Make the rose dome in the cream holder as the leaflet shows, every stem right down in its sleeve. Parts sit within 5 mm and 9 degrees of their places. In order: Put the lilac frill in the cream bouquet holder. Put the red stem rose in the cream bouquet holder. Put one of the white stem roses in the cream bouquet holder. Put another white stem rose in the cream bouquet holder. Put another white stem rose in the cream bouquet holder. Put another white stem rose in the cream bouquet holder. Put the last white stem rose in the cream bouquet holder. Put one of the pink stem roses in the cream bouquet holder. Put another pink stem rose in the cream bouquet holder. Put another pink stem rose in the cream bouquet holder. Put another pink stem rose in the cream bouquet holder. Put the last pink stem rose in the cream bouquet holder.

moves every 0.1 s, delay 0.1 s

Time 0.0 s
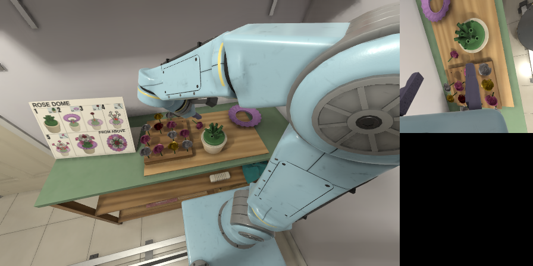C550 R500584348547580537513535407072e536513282

hold
R500502500
R500509500e500509500
R500517500e500518500
R500523500e500522500
R500525500e498521501
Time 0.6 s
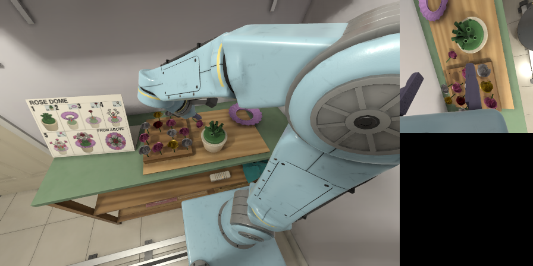C550 R500584348547580537513535407072e535513282

R500524500e499520500
R500522500e499521500
R500521500e500521500
R500519500e501521500
R500512500e503520499
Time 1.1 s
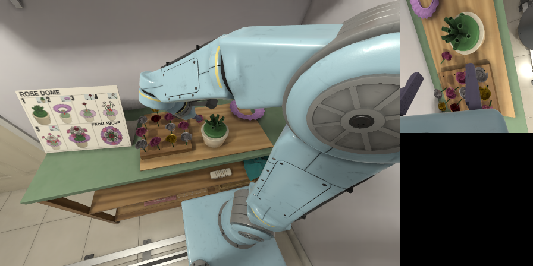C550 R500586348547580537513535407072e535512283

hold
R500500500
hold
hold
R500501500
R502501501501501501492
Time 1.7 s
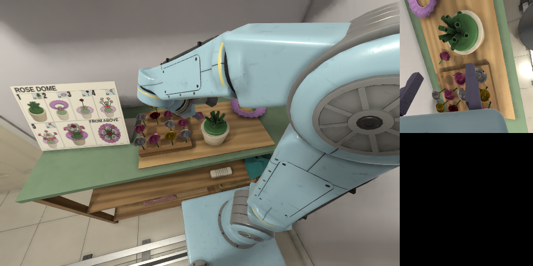C550 R500584348547580537513535407072e536513282

R506502505503504502500
R512504511506510505500
R519506518510517510500
R524508524514525514500
R525509528519533519500
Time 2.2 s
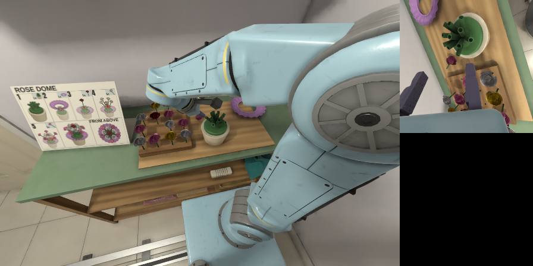C550 R504585352546580537501542409064e537513282

R523510530521538521500
R525508531522541523500
R525507533522542523500
R526506534521543524500
R527505535520543524500
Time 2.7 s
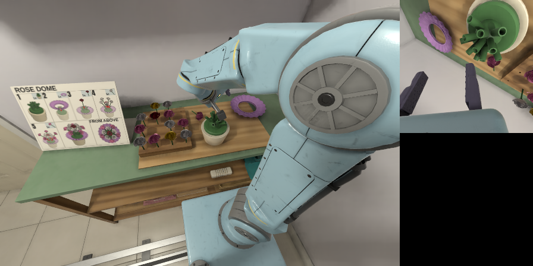C550 R519590370540584538426554459064e535513286

R530504535519544524500
R532504535519544524500
R534504535518544524500e485505521
R536503534517545524500
R537503533516544524500
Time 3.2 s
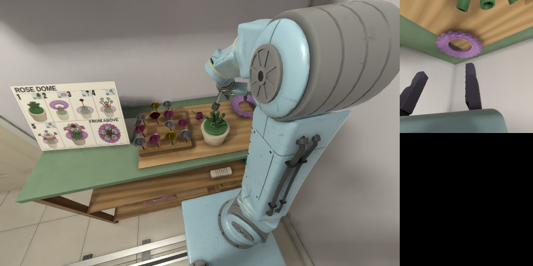C550 R534592387532586538409517538064e528515295

R541504532515544524500
R543505530514545524500
R543506529513545524500
R543508526513545524500
R544510523512545525500
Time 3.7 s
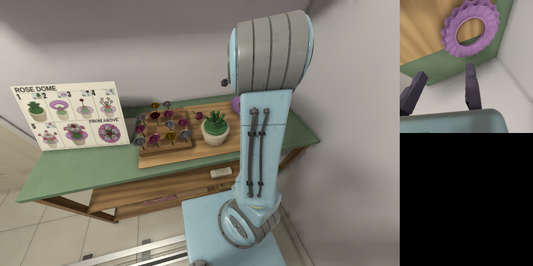C550 R558595406524589539482465592064e524520313

R544512521511545525500
R543514519510545525500
R541517518509545525500
R539519516508545524500
R537523514507545524500
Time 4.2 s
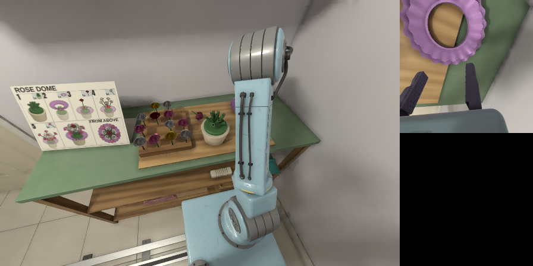C550 R581602418516590540571461559064e530530333

R533525512506543523500
R531528512505537521500
R523529511504528516500
R514525506502519511500
R505518501501511506500
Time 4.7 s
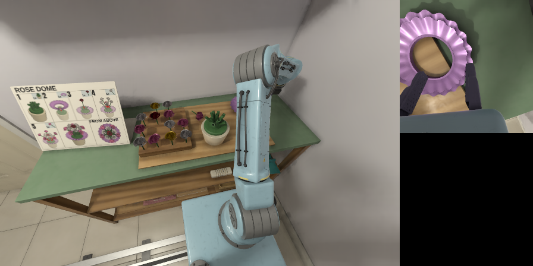C550 R599616425510591540599494489064e538544350

R501509500501505502500
hold
hold
R501510497500499500500
R503520495
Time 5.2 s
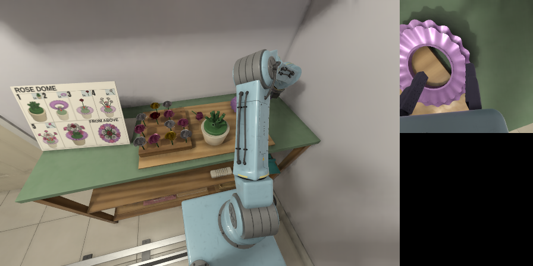C550 R601620425509591540598500478064e539546353

R504524495
R503524496500499500500
R501528498
R500529499
R499522500
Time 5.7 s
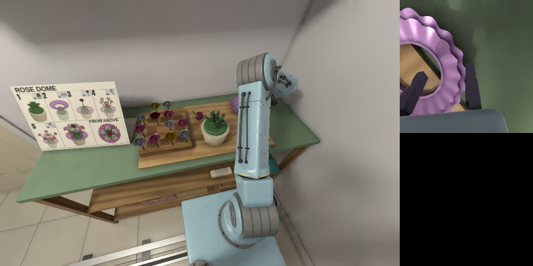C550 R602631423508591540598500480064e542550356

R499512500
R498505500
R497502501
hold
hold
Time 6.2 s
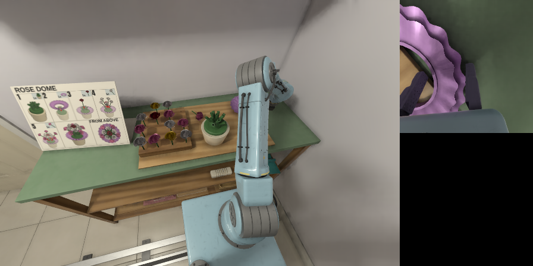C550 R601640423508591540598500480064e542552358

R500500500500500500460
R500500500500500500460
R500500500500500500460
R500500500500500500460
R500500500500500500490
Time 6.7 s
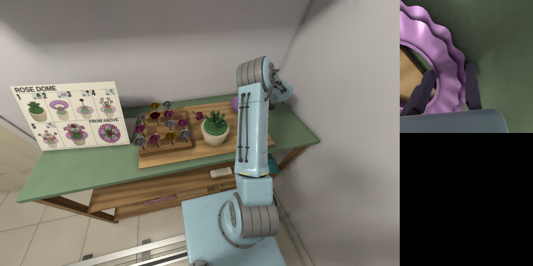C550 R601640423508591540598500480048e542552358

R500500500500500500490
R500499500500500500490
R500496500
R500491500
R500484500
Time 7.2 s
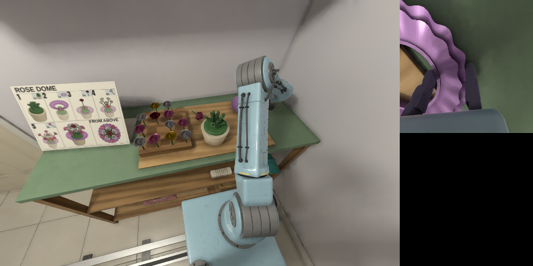C550 R601639423508591540598500480047e542552358

R500478500
R500476500
R500478500
R500487500
hold
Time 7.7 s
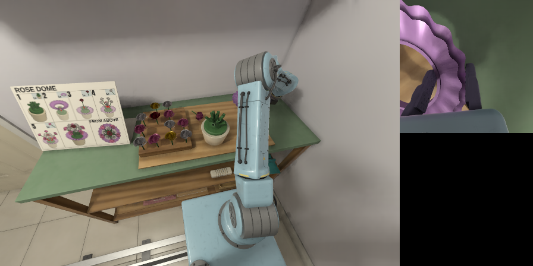C550 R601628423508591540598500480047e540548354

hold
R500500500
R500499500
R499493500499498500500
R496485501499495500500
R488474498498489500500
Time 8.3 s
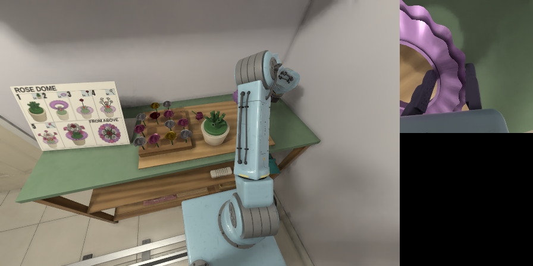C550 R601625423508592539598499482047e540547354

R478467495496484499500
R470464494496479499500
R464466495495474499500
R459469495495470500500
R455473495496468501500
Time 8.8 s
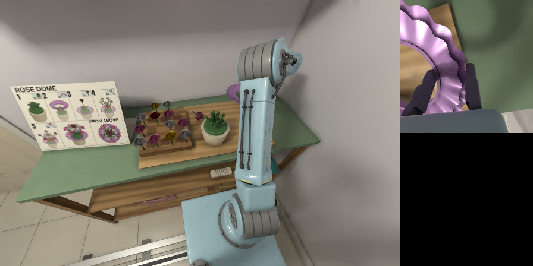C550 R586608421496594533598498519047e538538345

R450475493497467502500
R447477491498467502500
R441478489500466503500
R439480486501467504500
R437481481502469504500
